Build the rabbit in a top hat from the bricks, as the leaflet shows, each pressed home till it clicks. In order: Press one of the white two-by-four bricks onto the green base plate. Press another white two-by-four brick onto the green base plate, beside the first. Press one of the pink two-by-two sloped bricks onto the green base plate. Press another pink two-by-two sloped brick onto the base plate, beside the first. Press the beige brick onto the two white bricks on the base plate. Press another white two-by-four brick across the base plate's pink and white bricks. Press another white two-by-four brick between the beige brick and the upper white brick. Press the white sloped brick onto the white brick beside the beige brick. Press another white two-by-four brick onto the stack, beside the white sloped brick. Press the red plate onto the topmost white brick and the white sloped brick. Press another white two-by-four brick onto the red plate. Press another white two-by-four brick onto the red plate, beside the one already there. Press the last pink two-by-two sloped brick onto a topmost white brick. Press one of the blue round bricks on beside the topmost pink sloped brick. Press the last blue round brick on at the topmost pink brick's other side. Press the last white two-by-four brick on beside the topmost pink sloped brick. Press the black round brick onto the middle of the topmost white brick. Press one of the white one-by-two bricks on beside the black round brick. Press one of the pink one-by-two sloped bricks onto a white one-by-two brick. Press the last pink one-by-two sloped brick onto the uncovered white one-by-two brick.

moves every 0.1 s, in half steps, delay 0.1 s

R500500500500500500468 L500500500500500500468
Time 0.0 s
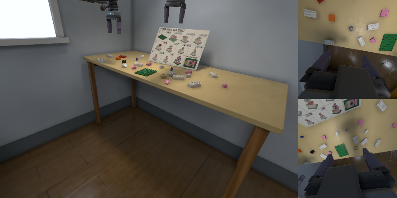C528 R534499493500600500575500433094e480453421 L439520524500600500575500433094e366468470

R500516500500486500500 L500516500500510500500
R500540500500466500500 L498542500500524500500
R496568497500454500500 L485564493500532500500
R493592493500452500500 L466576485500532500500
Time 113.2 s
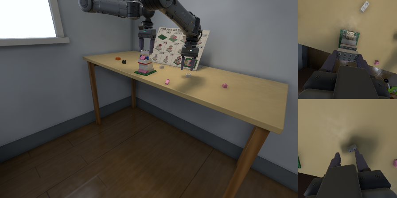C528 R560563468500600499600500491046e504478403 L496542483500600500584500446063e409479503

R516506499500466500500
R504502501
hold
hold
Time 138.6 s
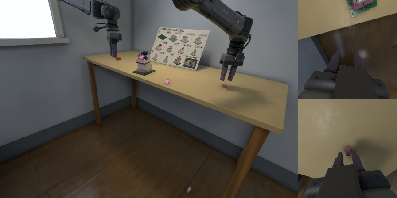C528 R604564434500600499600500501029e532476397 L449547462500600499542500409047e367467493

R501500496 L501500496 B449463562
B448462564
B449462563
B451464561
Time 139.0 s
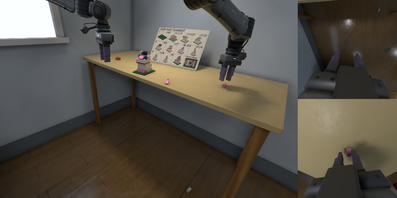C528 R603564434501600499598500520029e539476384 L445547432500600499558500419047e359467448

B454467557
B459471550
B466475542
B473481533
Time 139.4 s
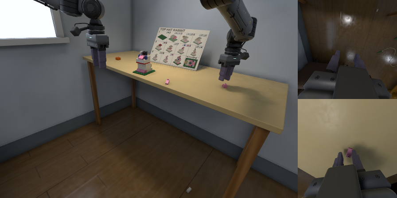C528 R602564435501600499593500537029e548476375 L447547405500600499572499430047e360467405

B481487523
B490493512
hold
hold
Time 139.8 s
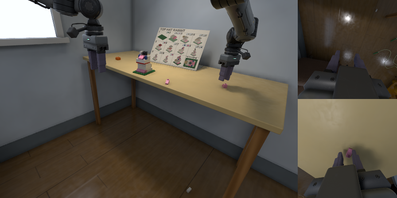C528 R602564435501600499590500544029e553476371 L449547393500600499577500436047e363467387

hold
hold
hold
hold
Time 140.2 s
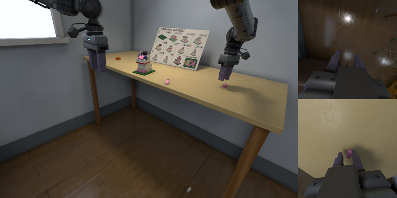C528 R602564435501600499590500544029e553476371 L449547394500600499577500436047e363467387

hold
R484496478500496500520
R465494452500494502500
R443492419500494502500
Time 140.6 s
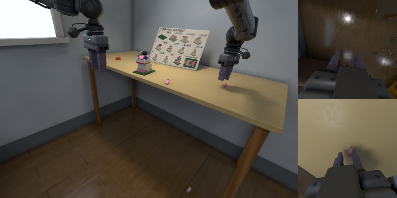C528 R599563432501600500589500546029e551477369 L449547394500600499577500436047e363467387

R429488400500492500500
R423488388500492500500
R423490386500494500500
R421492388500494500500
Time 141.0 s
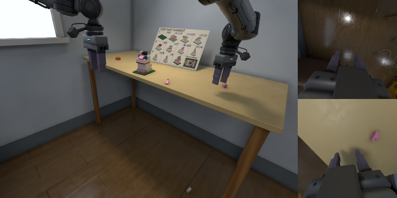C528 R583561410500600500586500551049e536477350 L449547394500600499577500436047e363467387

R420494390500492502500e438454395
R421498388500492502500e446442397
R420502390500494500500e458428395
R424504391500494500500e467420403
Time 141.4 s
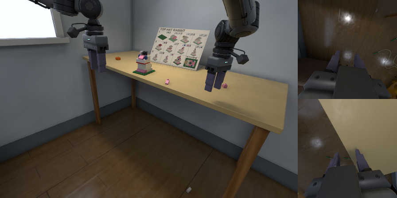C528 R565560385500600499583500555049e523466326 L449547394500600499577500436047e363467387

R429504398500492500500e471422421
R446502424500492500500
R465500452502494500500
R482500476
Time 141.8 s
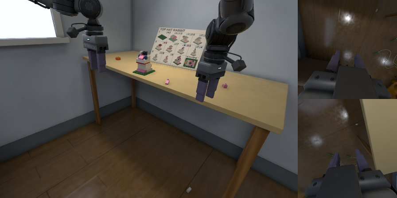C528 R551560366500600500580500560049e516450308 L449547394500600499577500436047e363467387

R495500493500498502500
hold
hold
hold
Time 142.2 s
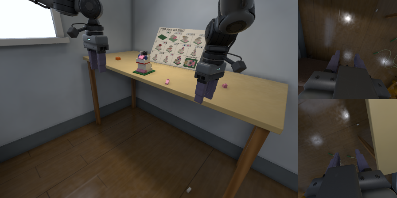C528 R550560364500600500579500561049e516447306 L449547394500600499577500436047e363467387

R500504500 L500504500
R500510500e498510500 L500510500e500508500
R500516500e498516500 L500516500e500518500
R500522500e498522500 L500520500e500524500
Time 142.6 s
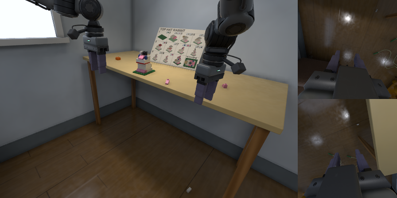C528 R550562364500600500580500561049e516448306 L449549394500600499577500436047e363468387

R500528500e498528500 L500526500e500528500
R500534500e498534500 L500534500e500534500
R500538500e500538500 L500540500e500538500
R500544500e502540500 L500544500e500540500
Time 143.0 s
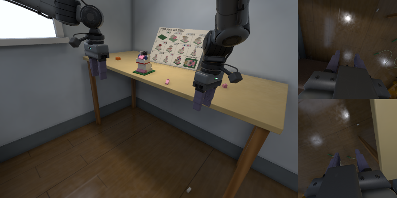C528 R550569364500600500580500561049e515455306 L449556394500600499577500436047e363474387

R500550500e504544503 L500550500e502542498
R500546500e502542500 L500546500e502542498
R500542500e500540500 L500542500e500540500
R500540500e500538500 L500538500e500538502
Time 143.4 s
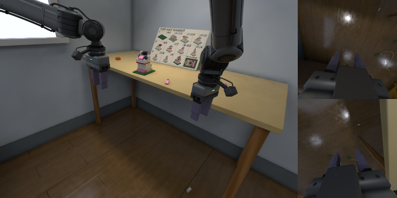C528 R550579364500600500579500561049e516464307 L449566394500600499577500436047e363483387

R500536502e498536498 L500536500e498538500
R500536500e498536498 L500536500e498538500
R500538498e500538498 L498540500e500538500
R500538500e500538498 L500538500e500538500
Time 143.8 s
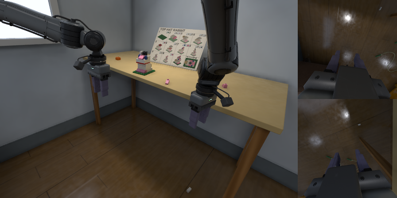C528 R550588364500600500580500561049e516473307 L449575394500600499577500436047e363492387

R500538502e500538500 L500538500e500540500
R500538500e498538500 L500538500e500540500
R500540500e498540500 L500540500e500540500
R500540500e500540500 L500540500e500540500
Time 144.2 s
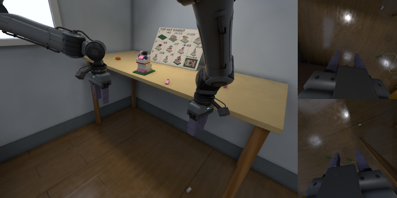C528 R550597364500600500580500561049e516482307 L449584394500600499577500436047e363501387

R500538500e500538500 L500538500e500540500
R500538500e500538498 L500538500e500538500
R500538500e498538500 L500538500e500538500
R500538500e498538500 L500538500e500538500
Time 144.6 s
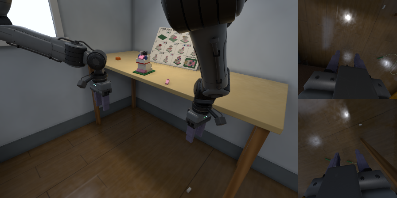C528 R550606364500600500580500561049e516491307 L449592394500600499577500436047e363510387

R500538500e500538498 L500538500e500538500
R500542500e502540500 L500542500e500540500
R500540500e500540500 L500540500e500540500
R500538500e498538500 L500538500e500540500
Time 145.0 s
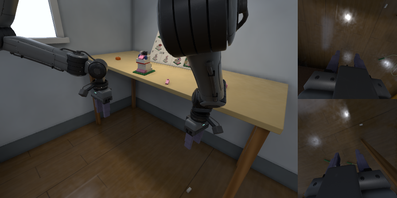C528 R550615364500600500580500561049e516500307 L449601394500600499577500436047e363518387

R500538500e498538500 L500538500e500538500
R500538500e500538500 L500538500e500538500
R500538500e500538498 L500538500e500538500
R500540500e500538498 L500540500e500540500
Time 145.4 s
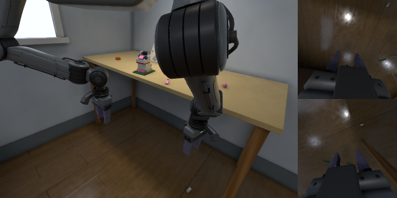C528 R550623364500600500580500561049e516508307 L449610394500600499577500436047e363527387

R500538500e500538500 L500538500e500540500
R500540500e500538500 L500538500e500540500
R500538500e498538500 L500538500e500538502
R500538500e500538500 L500538500e500538500
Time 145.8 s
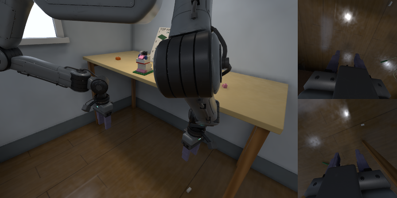C528 R550632364500600500580500561049e516517307 L449619394500600499577500436047e363536387

R500538500e500538500 L500538502e500538500
R500538500e500538500 L500540500e500540500
R500540500e500540500 L500540500e500540500
R500538500e500538500 L500538500e500540500
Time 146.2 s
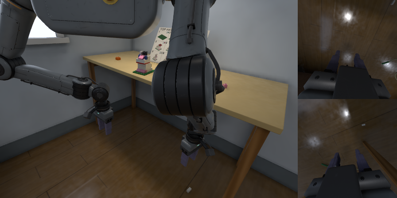C528 R550641364500600500580500561049e516526307 L449628394500600499577500436047e363545387

R500540500e500538500 L500540500e500540500
R500538500e500538500 L500538500e500540500
R500538500e500540500 L500538500e500540500
R500538500e500540500 L500538500e500540500
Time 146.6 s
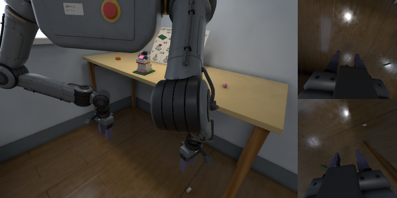C528 R550650364500600500580500561049e516535307 L449636394500600499577500436047e363554387

R500538500e498538500 L500538500e498540500
R500534500e498536498 L500534500e498538502
R500528500e496534497 L498528500e498538502
R500522500e496526497 L500522500e498528502
